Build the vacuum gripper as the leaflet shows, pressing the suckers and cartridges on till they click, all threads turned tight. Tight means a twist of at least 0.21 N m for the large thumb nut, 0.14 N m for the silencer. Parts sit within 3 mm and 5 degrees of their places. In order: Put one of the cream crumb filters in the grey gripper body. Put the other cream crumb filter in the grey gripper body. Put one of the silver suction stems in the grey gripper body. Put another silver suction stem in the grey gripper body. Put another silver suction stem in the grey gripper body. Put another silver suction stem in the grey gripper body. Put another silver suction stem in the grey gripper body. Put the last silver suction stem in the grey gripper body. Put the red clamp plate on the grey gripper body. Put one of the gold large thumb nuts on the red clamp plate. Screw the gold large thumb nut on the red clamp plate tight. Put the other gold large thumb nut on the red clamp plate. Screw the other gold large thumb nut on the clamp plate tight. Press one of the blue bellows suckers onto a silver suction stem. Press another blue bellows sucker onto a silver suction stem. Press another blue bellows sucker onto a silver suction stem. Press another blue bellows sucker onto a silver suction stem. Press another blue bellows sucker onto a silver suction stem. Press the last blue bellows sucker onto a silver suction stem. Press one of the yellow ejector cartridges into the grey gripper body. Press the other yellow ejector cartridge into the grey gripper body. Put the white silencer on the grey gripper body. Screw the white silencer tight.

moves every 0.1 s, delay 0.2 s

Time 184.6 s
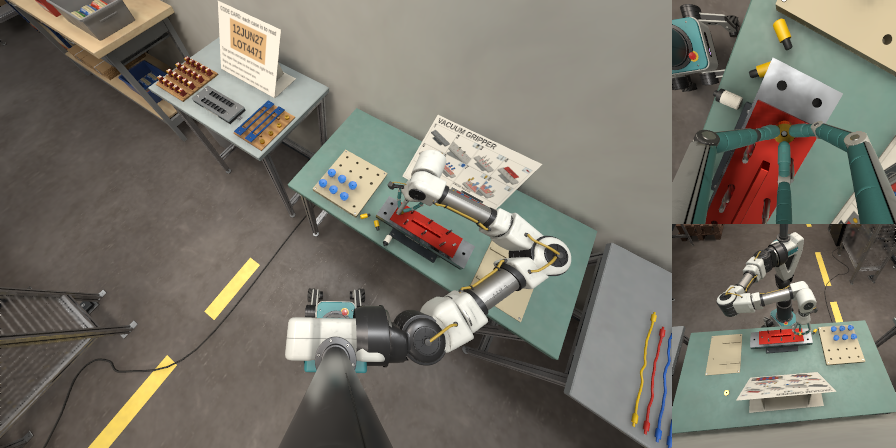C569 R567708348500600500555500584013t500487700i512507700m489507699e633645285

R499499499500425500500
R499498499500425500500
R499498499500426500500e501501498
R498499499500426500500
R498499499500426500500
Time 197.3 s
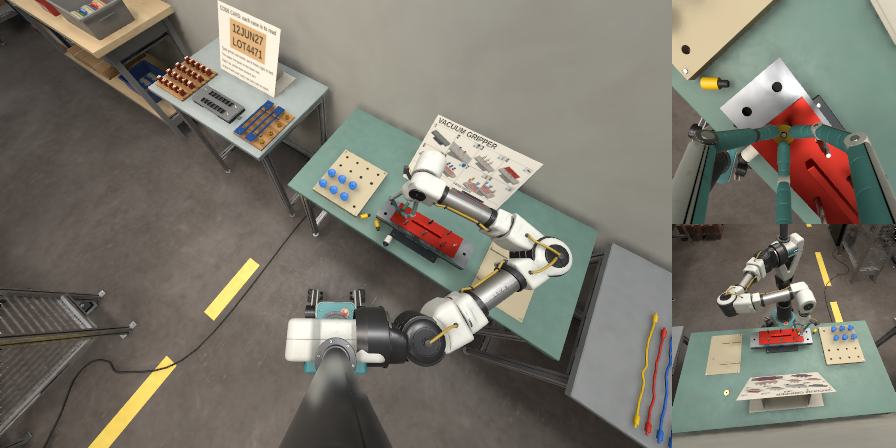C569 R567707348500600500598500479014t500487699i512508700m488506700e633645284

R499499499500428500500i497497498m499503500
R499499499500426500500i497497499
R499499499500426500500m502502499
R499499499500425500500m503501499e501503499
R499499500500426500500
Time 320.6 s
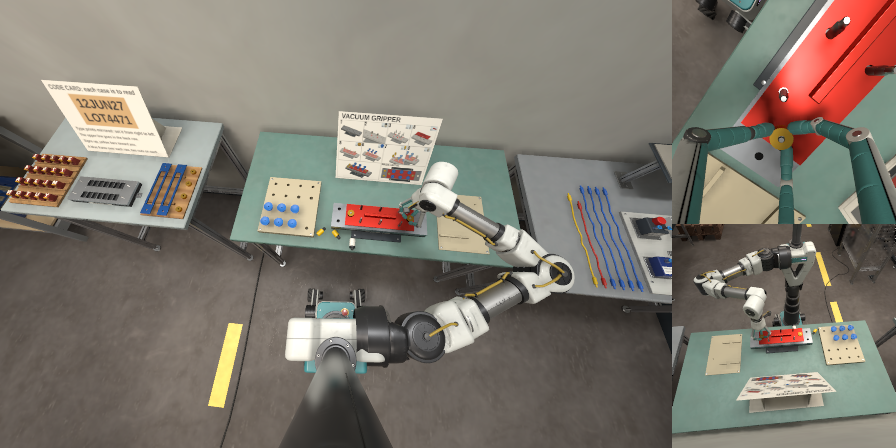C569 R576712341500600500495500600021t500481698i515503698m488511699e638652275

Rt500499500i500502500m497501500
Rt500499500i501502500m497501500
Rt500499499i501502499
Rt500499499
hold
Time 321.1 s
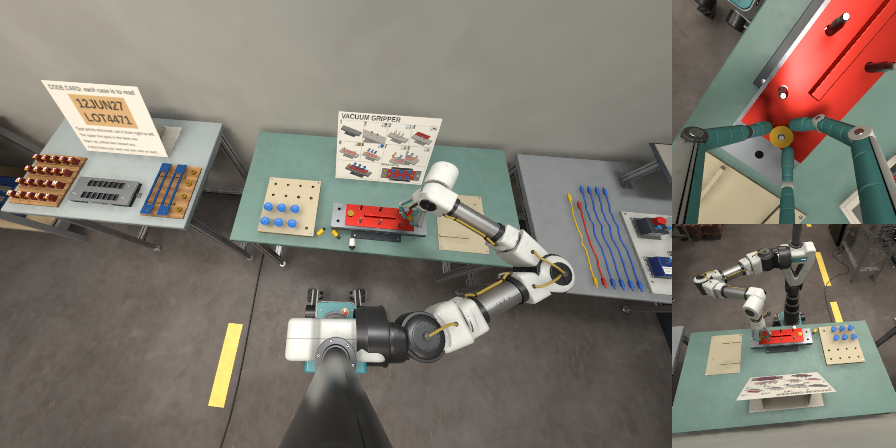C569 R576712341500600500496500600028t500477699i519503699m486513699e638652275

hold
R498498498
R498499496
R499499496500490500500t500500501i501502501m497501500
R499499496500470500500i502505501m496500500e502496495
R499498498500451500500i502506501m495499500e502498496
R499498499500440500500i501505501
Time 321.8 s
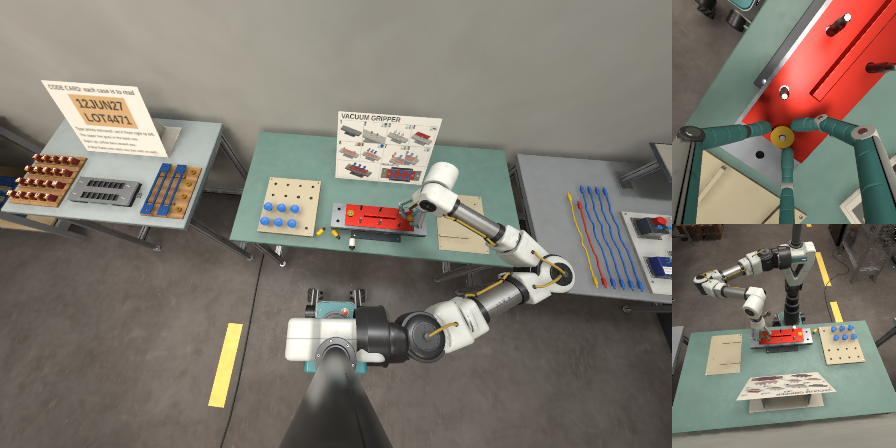C569 R576712340500600500494500600030t500476698i520505698m484514699e638652274

R499499499500447500500
R499499499500465500500m499499501
Ri500501500
hold
Rt500504501i495498500m504497500
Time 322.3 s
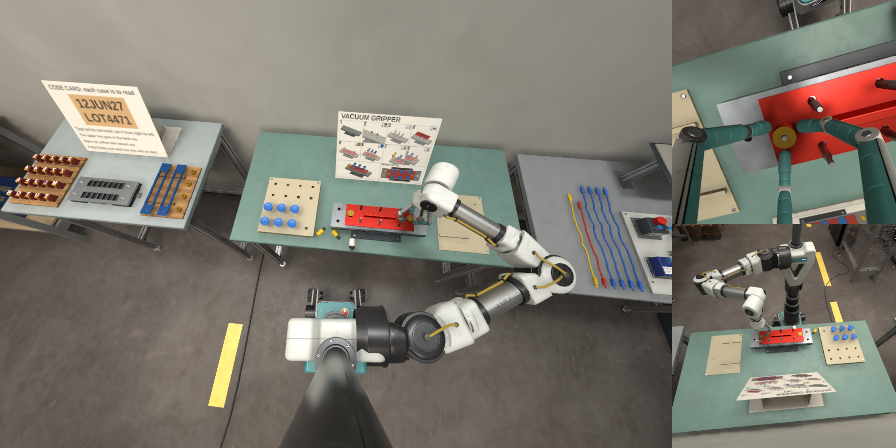C569 R576711340499600500434500575035t500476699i521511699m479513699e638652274

Ri496498500m505497500
Rt500504500i496498500m505497500
Ri499500500m501499500
Rt500506498i493496498m507496497
Rt500513496i484491494m516491494
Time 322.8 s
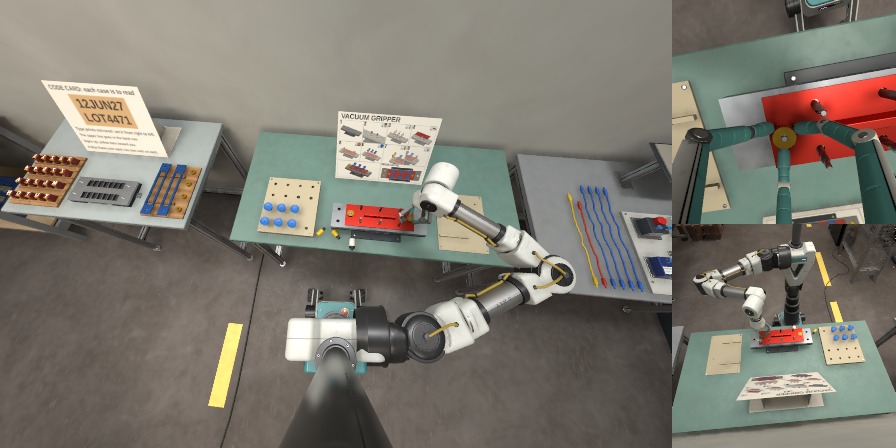C569 R576711340499600500430500572025t500481699i517510699m484509700e638652274

Rt500519493i476486490m524486490
Ri476487490
R498498499500502499500
R498498499500504499500
R497498500500509500500
R497498501500513500500
R497498502500518500500
R497498502500521500500i474490490
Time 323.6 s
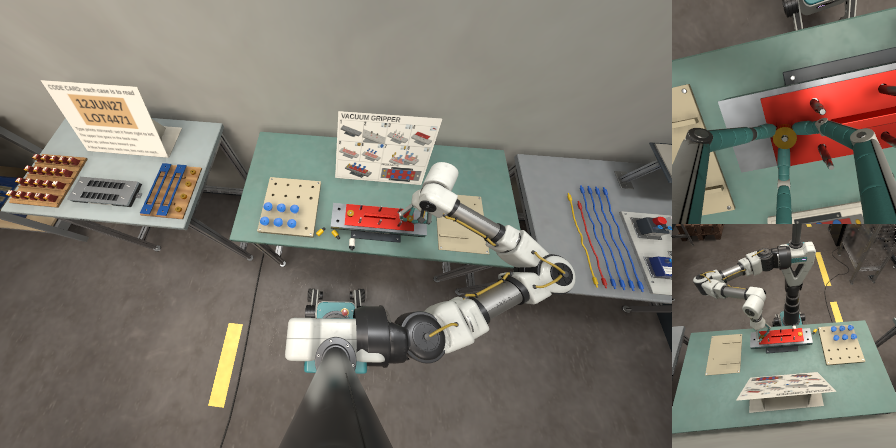C569 R576712340500600500434500575022t500483698i517508699m485508699e638652274

R497498501500524500500
R497498501501525500500i473493490m520486491
R498498501501525500500
R498498501501525500500i474494491m518484491
R499498501500524500500m517482491e502497496
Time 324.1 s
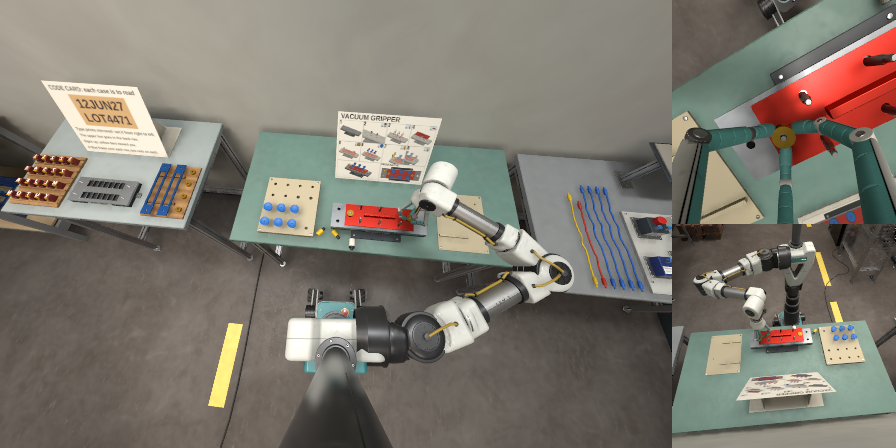C569 R575712341500600499459501591021t500482698i517506698m488510699e637652275

R499498501500523500500
R499498502500520500500i473497491m515480491
R499498501501516500500m514478491
R498498501501511500500i472499491m512477492
R499498501501507500500
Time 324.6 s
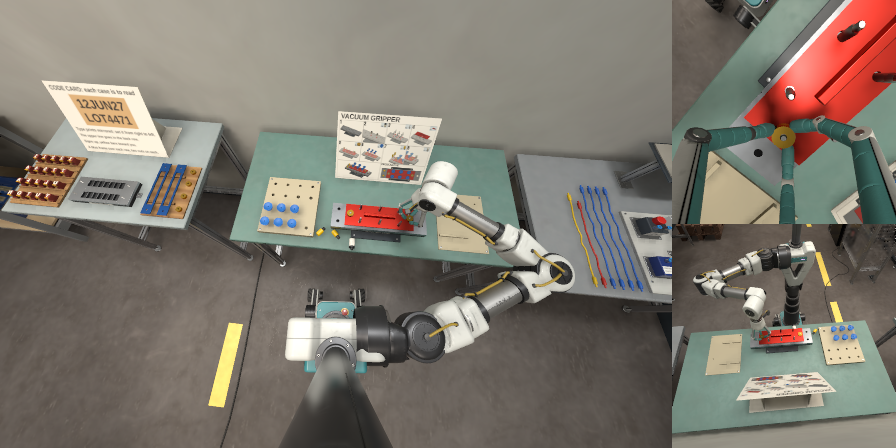C569 R576712341500600499488501599021t500481698i517504698m490511698e637652275

Ri474502492m513475491
Ri475503492m514474490
R501498501i475503492m514473490
Ri475503492m513472490
Rt500515496i484497495m514485493
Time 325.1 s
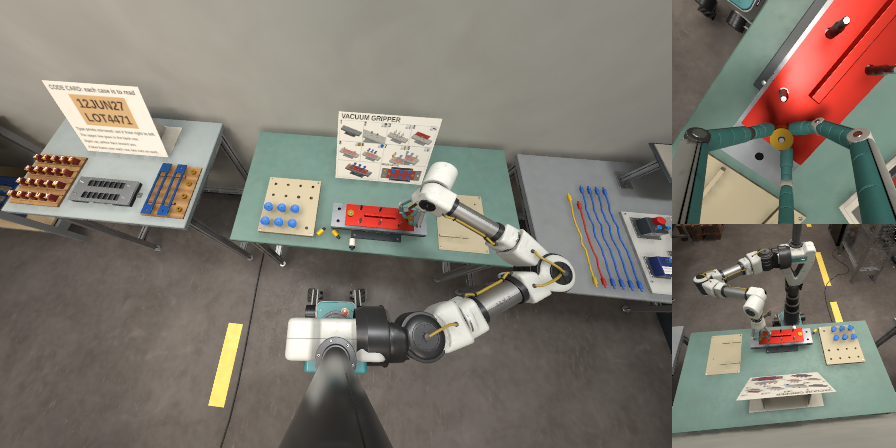C569 R576712341500600500495500600021t500481698i514504698m487511699e638652275

Rt500505499i494501499m504493498
Rt500501500i503496500m500501500
Rt500500499i504497500m498501500
Rt500500499m497502500
Rt500499499i503499499m497502500
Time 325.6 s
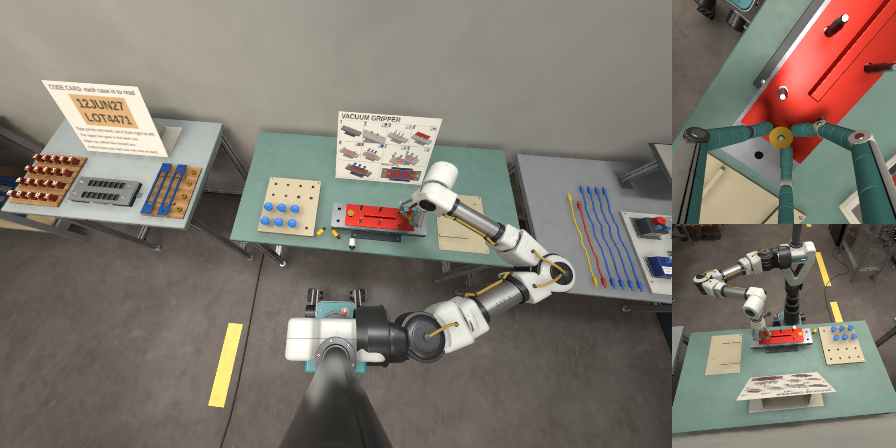C569 R576712341500600500496500600023t500478699i514508699m487511699e638652275

Rm497502500
Rt500499500i502500500
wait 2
R499495498
R499491497
R499488497i501501500m499500500
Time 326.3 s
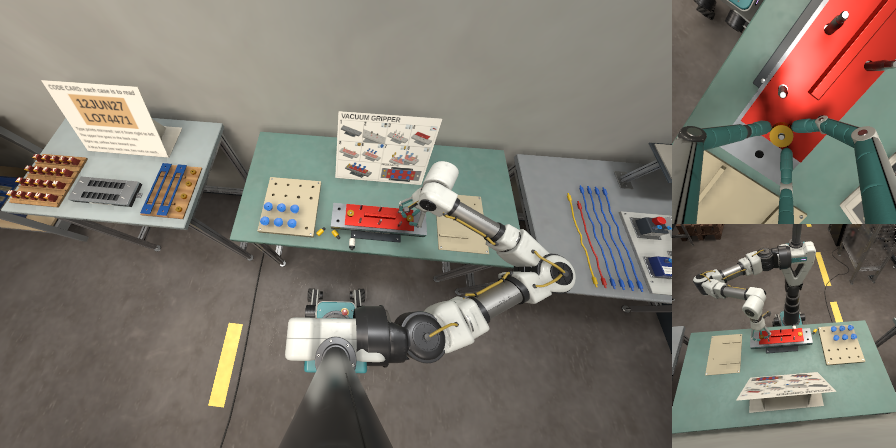C569 R576712341500600500496500600031t500476699i519507698m483513699e638652275

R499487497500496500500t500501501i498503501m500497501
R498490497500479500500t500506501i496502501m505494501
R498494498500458500500t500510501m502496501
R498497498500442500500t500506500i496499500m504496500
R499499499500435500500t500505500i496498500m503498500
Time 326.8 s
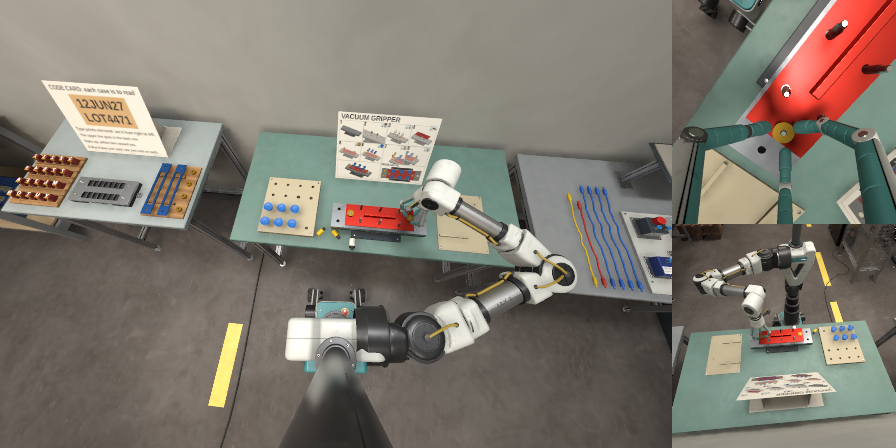C569 R576708340500600500491500600028t500478699i517509699m483511700e638651275

R499499499500432499500t500503500i496498500e502500497
R499498499500432499500t500509497i491495497m510494496
R499498499500431499500t500501500i499499500m501499500
R499498499500431500500
R499499499500431500500
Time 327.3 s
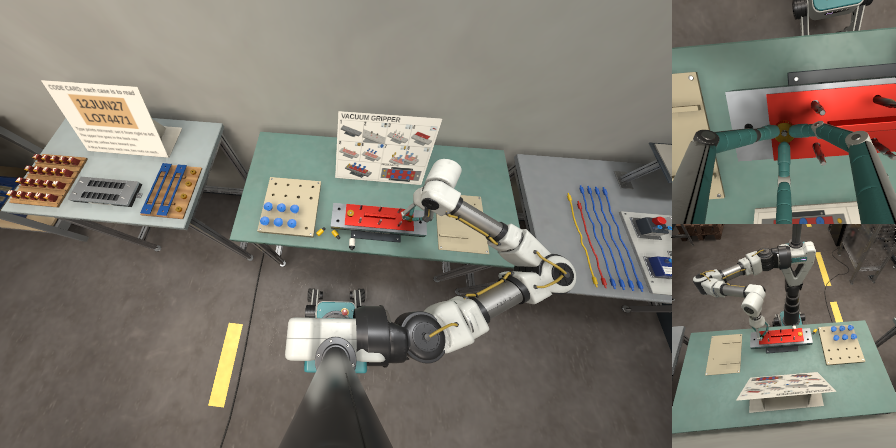C569 R576708340500600500418500558010t500488699i510506699m490506699e638651275

R499499499500432500500
R499499499500432500500e500500499
R498499499500431500500
R498498499500431500500
R499499499500431500500
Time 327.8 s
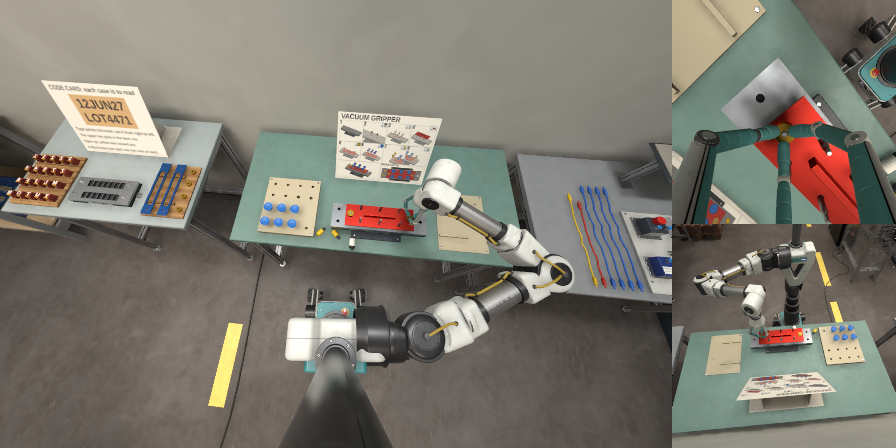C569 R576708340500600500406500467012t500487700i511506699m489506700e638652275

R499499499500431500500
R499499499501431500500e500500498
R499498499501431500500
R499498499500432500500
R499498499500432500500
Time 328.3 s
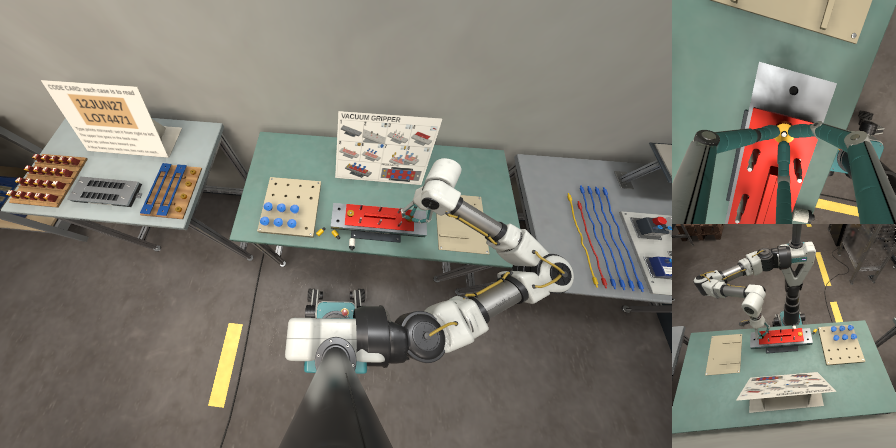C569 R576708340500600500474500404012t500487700i511506699m489506700e638652275

R499500499500436500500
R499503499500458500500
R499506499500487500500
R499505499500521500500e501499497
R499503499500546500500e501498497
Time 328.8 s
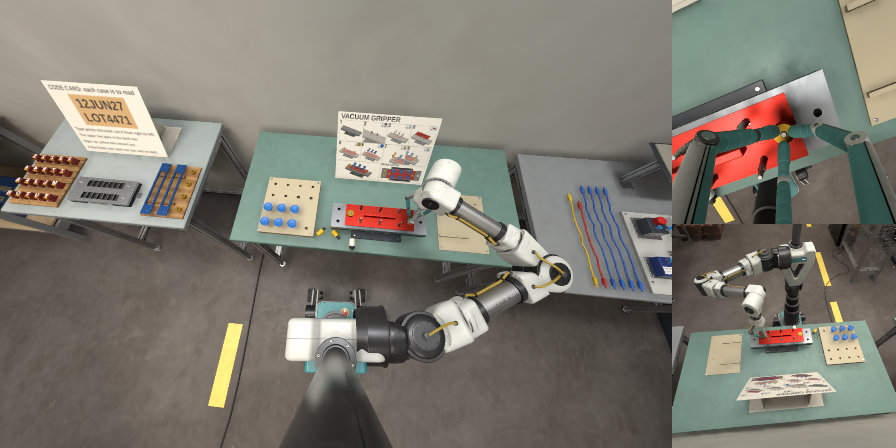C569 R576708340500600500558500418012t500487700i511506699m489506700e638653275

R499503499500562500500m499500500
R499503499500569500500m498499500
R499503499500571500500m497498501
R498503499500571500500i499504501m496496501
R498502499500571500500e501498497
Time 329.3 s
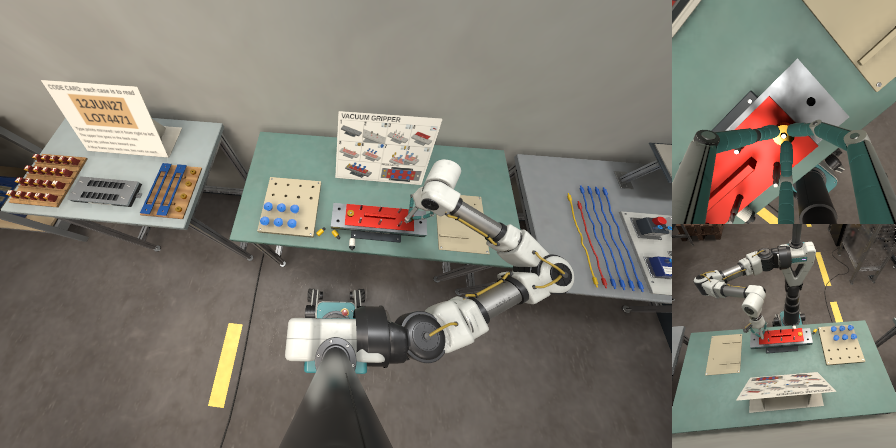C569 R576708340500600500508500400012t500487700i512503699m492509699e638653275

R498502499500572500500i499506502m494496502
R498502499500572500500
R498502499500572500500i499507502m494497502
R498503499500571500500i500507502
R498503499500571500500e502499496
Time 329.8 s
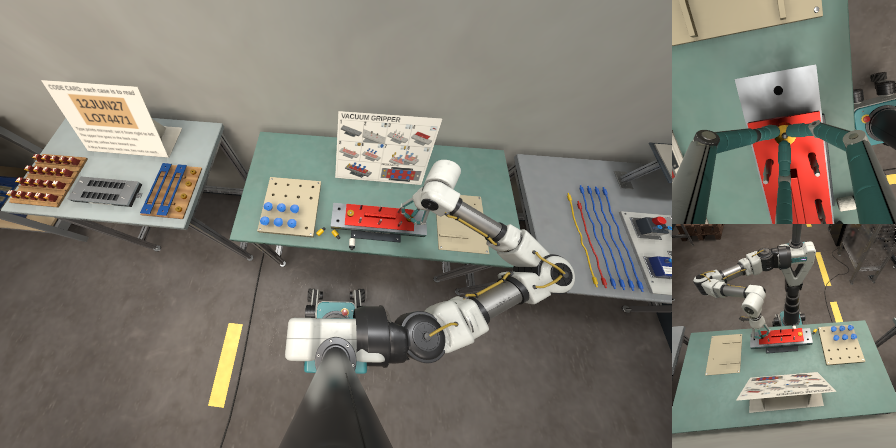C569 R576709341500600500422500438010t500487700i510504699m491506699e638652275

R498503499500572500500i501507502m494499502
R499503499499572500500
R499503499499572500500i502507502
R499503499500572500500i503507502m494500502
R499503499500572500500
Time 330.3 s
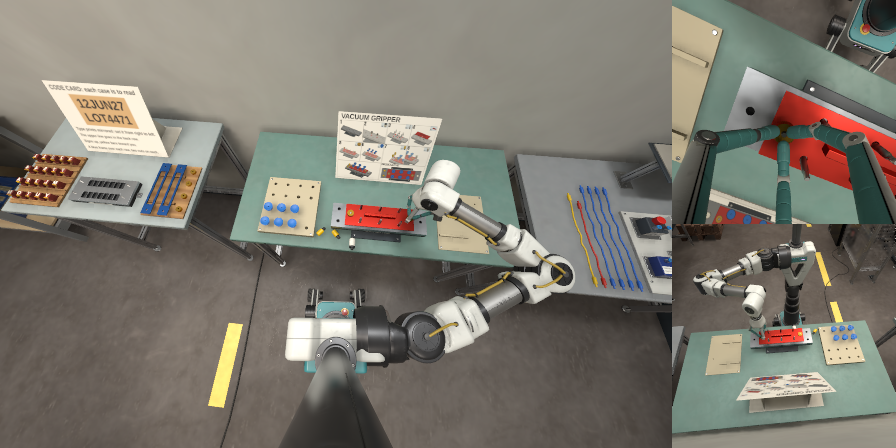C569 R576709341500600500405500530010t500487700i509506699m490505699e638652275

R500503499500571500500e503498494
R500503499500571500500i503506502
R500503499500572500500i503506502m494499502
R500503499499572500500i503506502
R500503499499572500500t500502499
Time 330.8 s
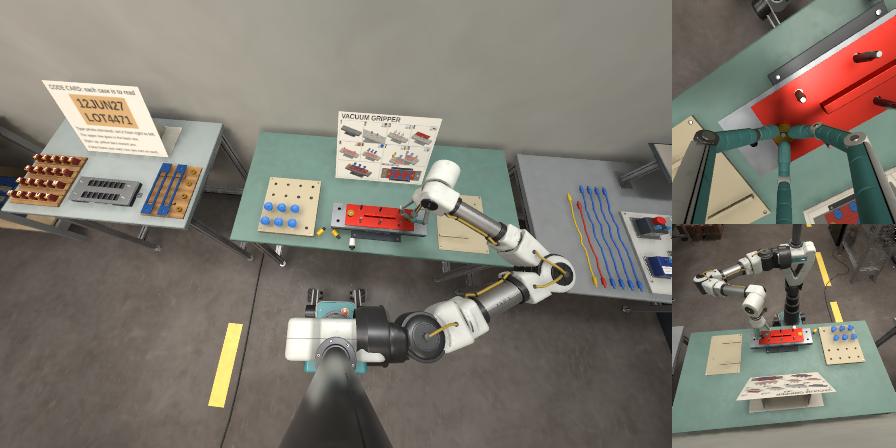C569 R576709341500600500471500596012t500486700i510507699m490507699e638652275

R500503499499572500500m494498502
R500503498500572500500i501501501e501498497
R499503497500572500500i499495499m492496502
R499503497500571500500t500504499
R499503498500571501500i498496498m491496502
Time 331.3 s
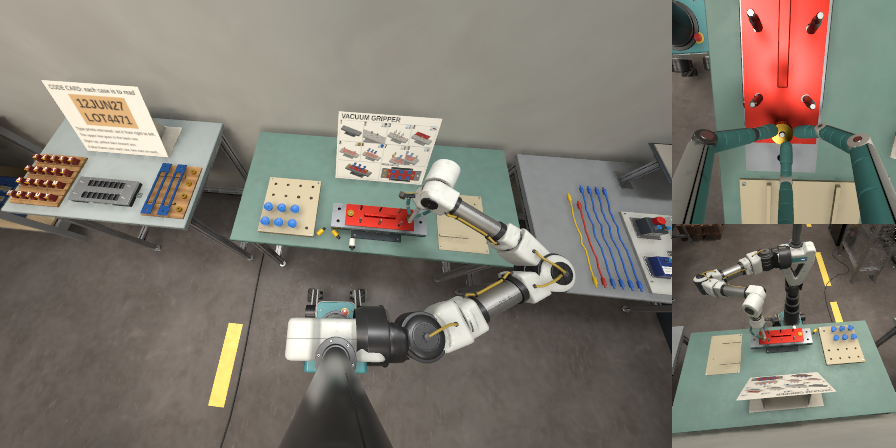C569 R576709341500600500564500577017t500485700i513512701m491509699e638651275

R499503498500568501500t500504499i499498499m490495502
R498503498500550501500t500505499m490495503
R498503498500529500500m490495503
Rm489494503
R498503498t500505499m489494503
